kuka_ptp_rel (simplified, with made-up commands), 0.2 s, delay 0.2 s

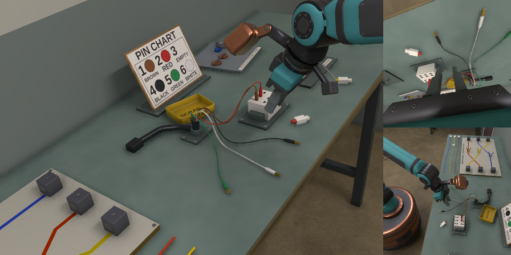R joints 24 -5 113 9 47 -23, 642 -232 101, 43 -7 -90, 11 99 -2, 26. Camera 317 500 589, 51 -66 -56, -83 -55 -10

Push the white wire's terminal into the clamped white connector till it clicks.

PTP_REL {A1 -2.86, A2 1.46, A3 -1.41, A4 -3.04, A5 7.59, A6 2.84}
